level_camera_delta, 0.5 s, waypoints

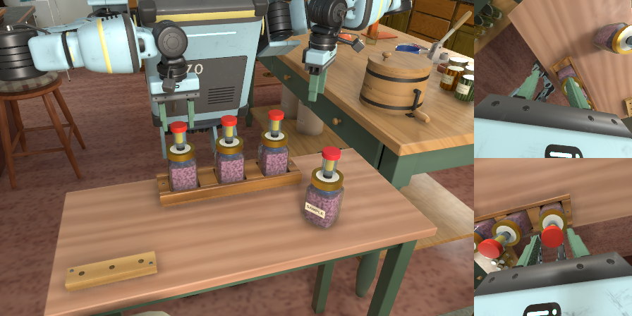R -147 418 809, 0 100 -1, -96 0 -28, 54. L 214 378 916, 0 100 0, -48 0 -88, 54. Base. Camera 627, 0 54 84, 100 0 0

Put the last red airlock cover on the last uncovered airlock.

R489451497 L500500500 B500500500
